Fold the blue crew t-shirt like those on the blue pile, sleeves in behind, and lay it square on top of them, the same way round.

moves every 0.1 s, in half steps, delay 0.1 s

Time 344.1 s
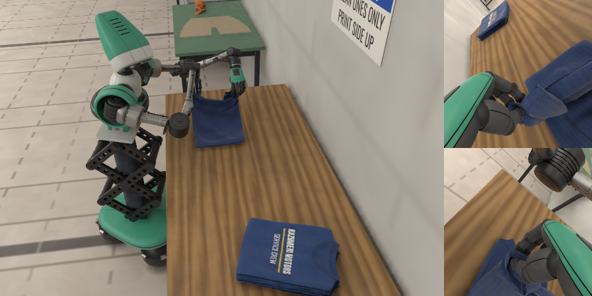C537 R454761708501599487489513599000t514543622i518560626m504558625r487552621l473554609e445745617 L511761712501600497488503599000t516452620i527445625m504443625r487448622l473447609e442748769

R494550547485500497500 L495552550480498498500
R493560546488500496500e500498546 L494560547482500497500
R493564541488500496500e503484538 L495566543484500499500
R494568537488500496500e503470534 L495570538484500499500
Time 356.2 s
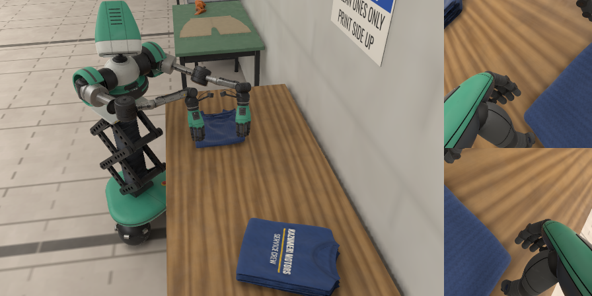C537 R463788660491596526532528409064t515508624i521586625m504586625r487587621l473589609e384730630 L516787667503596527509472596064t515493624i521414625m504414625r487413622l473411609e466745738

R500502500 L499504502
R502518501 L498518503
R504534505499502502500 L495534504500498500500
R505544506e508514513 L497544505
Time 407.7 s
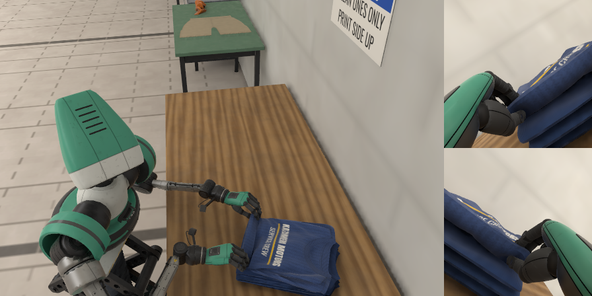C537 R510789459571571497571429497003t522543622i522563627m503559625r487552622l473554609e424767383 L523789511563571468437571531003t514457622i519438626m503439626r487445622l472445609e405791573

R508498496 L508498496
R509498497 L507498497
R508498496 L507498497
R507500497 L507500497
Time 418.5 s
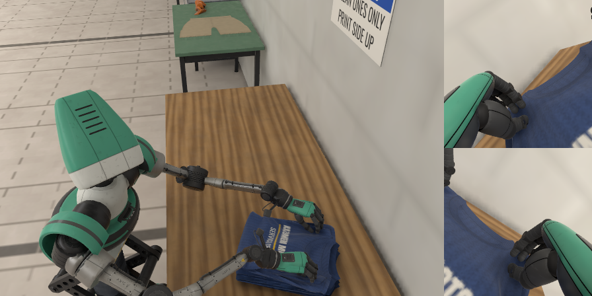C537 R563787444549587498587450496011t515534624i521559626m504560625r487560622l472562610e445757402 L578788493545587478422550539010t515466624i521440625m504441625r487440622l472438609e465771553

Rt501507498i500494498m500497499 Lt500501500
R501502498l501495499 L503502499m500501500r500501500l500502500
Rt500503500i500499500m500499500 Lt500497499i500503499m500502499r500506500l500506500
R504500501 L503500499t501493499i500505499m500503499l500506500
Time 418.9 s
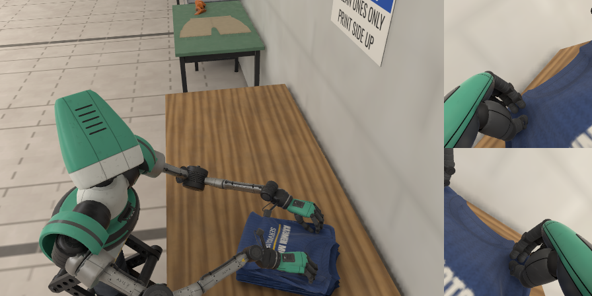C537 R564788445549587498587450496002t516539622i521554624m504557624r487554622l472556609e445757403 L578789493545587478422550539010t515466623i521440625m504441625r487440622l472438609e465771553

R507500500t500499501r500499500 L503500502t501493498
R509502501t500498500r500498500l500499500 L504500501i500503499
R509502501t500498500m500499500 L506500502t500499500m500501500r500502500l500502500
R509500501t500498501 L506500502t499502501i500499500
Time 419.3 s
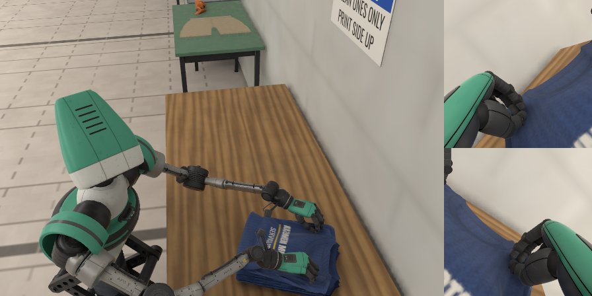C537 R565788444549587498587451496002t516539623i521555625m504557625r487552622l473555609e446757404 L579789493545587478422550539000t516459622i521445624m504443624r487446622l472444609e465771553

R509500501t500498501l500499500 L506502502t499504502
R508498503i500501500 L504502501i500498501
R508498503 L504502501t499503501
R508500503t500499501 L506504502t499503501l500501500
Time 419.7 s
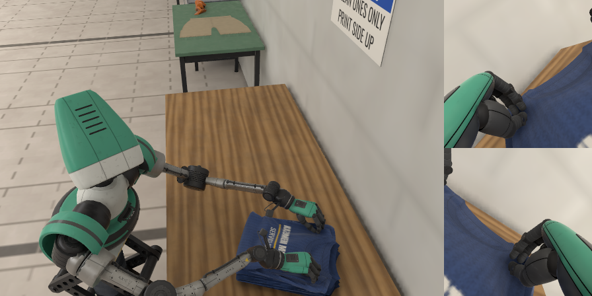C537 R567788445549587497587451496004t515537624i521555625m504556625r487551622l473553609e447756406 L580789493545587478422550539002t516461623i521444624m504444625r487448622l472445609e466770552

R507500500m500501501 L508504503r500501500
R507500500t500499500 L506504502
R509500501i500499501m500500501r500499500l500499500 L506504502
Rm500499500 L503502502
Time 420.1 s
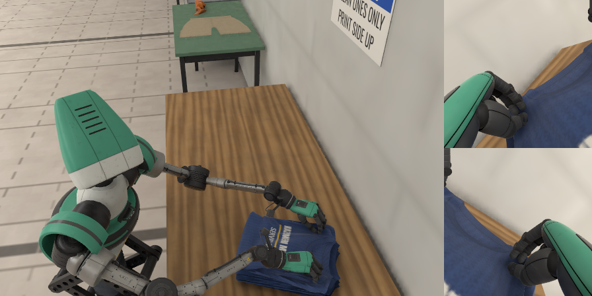C537 R568788445549587498587450496006t515536624i521556625m504557625r487551622l473553609e448755407 L581789494545587478423550539003t516462623i521443625m504444625r487448622l472446609e466770552

hold
Rt500501500
Lt499503501
hold
Rr500499500
R500500500m500499500 L502502501m500500501
R500492500501500498500 L502494501
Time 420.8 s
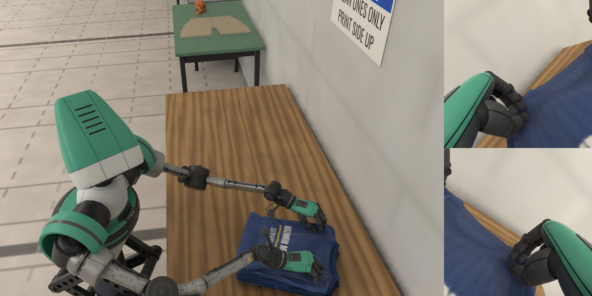C537 R569788445549587498587450496005t515536624i521555626m504556625r487550622l473552609e448755408 L581789494545587478423550539004t517462624i521443625m504444625r487449622l472446609e466769552

R500480500 L502484501499500502500
R498466499l500499500 L498466503t499501500l500501500
R494452498m500501500r500501500l500500501 L495450504t499501500i500500501l500501500
R484440501501500503500t500489503i500512503m500512503r499513504l497510503 L485436507502500501500t499511502i500489503m500488502r499487503l497489502
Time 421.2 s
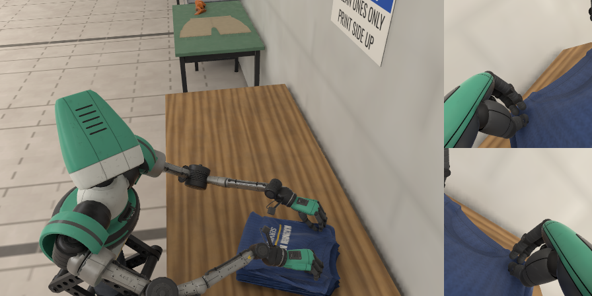C537 R569784445550587498586450496004t515536624i521555626m504555625r487549622l473552609e448754407 L582786494544587477422550538006t516464624i521443625m504444625r487449622l472447609e467768552

R473434501498500506500t499467503i500533503m500529504r499533505l496534501 L475430512504500505500t499532502i500467503m500472503r499466504l496468501
R459430503499500509500t500458499i500540500m500546499r498552500l499545495e497470466 L463426518504500508500t500540500i500456499m500454500r499454501l499457496
R447430502501500513500t500464496i500537495m500536497r501541497 L452428523505500511500t500535497i500465496r501465498l502468493
R433434502501500516500l502515495 L439432528505500513500t500520496m500479497r502482497l503484494
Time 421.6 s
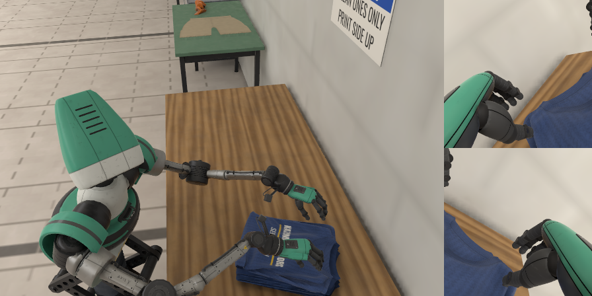C537 R563770446547588498588453496062t514507627i521584629m504584629r486582627l468583611e448750401 L577771497542589479421546539063t515492627i521412629m504416629r486417626l468417611e467766556

R423438503500500517500m500508498r502508497l502509495 L431434533507500517500i500494498m500492498r501489497l503492496
R416442502501500520500 L423440537509500518500
R410446503500500522500 L419444539509502518500l500493496
R409452505500500522500e489470473 L418450541509502518500
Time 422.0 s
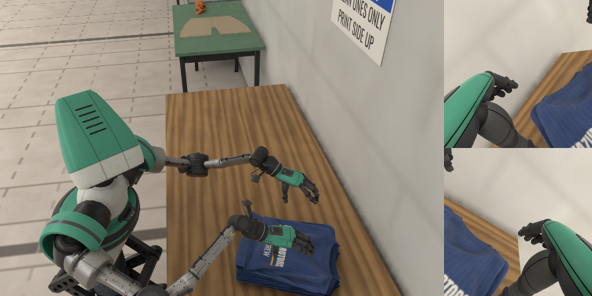C537 R547757446537593499593463495096t515488623i521606624m504606625r488606622l472601604e445745393 L562757504532593484416536541096t515511623i521395625m504394626r487395622l472400604e466762565

R410454503501500523500 L418454541509500518500
R411460502501500523500 L419460539510500521500
R416468502500500522500 L423468537510500521500
R422474504501500520500 L430472534507502517500
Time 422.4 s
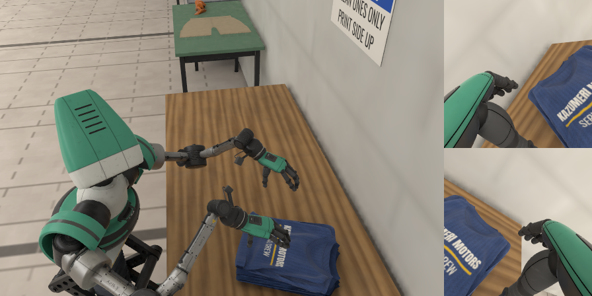C537 R527747447522597499597478495096t515488623i521606624m504606625r488607622l472602604e443740388 L544748513520598490412522543096t515512623i521396625m504394625r487393622l473399604e464757573

R430478503500500517500 L437478532507502515500
R442482503500500514500 L447484527507500515500
R453488501500500514500 L456488521505500513500
R467492502500500510500 L469492513
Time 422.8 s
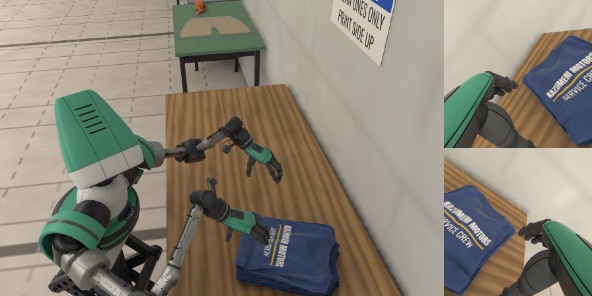C537 R511742448511599499599489495096t515488623i521606624m504606625r488607622l472602604e442738386 L530743520509599496411510544096t515512623i521396625m504394625r487393622l472399604e462754579

R480494501501500506500 L482494509502500504500
R490498500 L491498506502500504500
hold
R500500500499500502500
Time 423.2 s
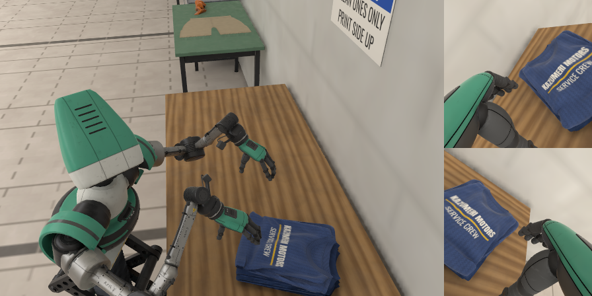C537 R506741448506600500600494495096t515488623i521606624m504606625r488607622l472602604e441737385 L525742522505600497410506544096t515512623i521396625m504394625r487393622l472399604e461753580

hold
hold
hold
hold
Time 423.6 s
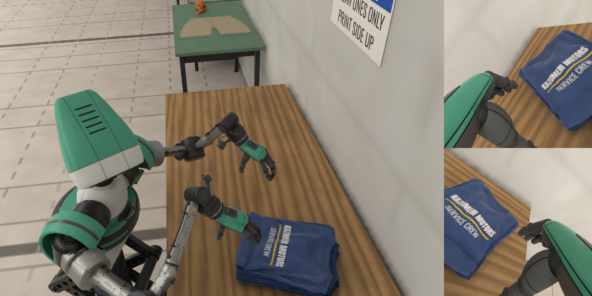C537 R506741448506600499600494495096t515488623i521606624m504606625r488607622l472602604e442737386 L525742522505600497410505544096t515512623i521396625m504394625r487393622l472398604e461753580

hold
hold
hold
hold
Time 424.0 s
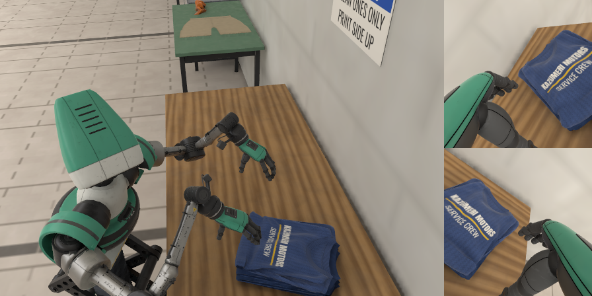C537 R506741448506600499600494495096t515488623i521606624m504606625r488607622l472602604e442737386 L525742522505600497410505544096t515512623i521396625m504394625r487393622l472398604e461753580

hold
hold
hold
hold
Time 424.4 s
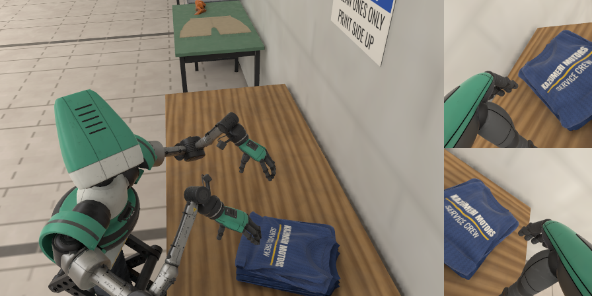C537 R506741448506600499600494495096t515488623i521606624m504606625r488607622l472602604e442737386 L525742522505600497410505544096t515512623i521396625m504394625r487393622l472398604e461753580

done
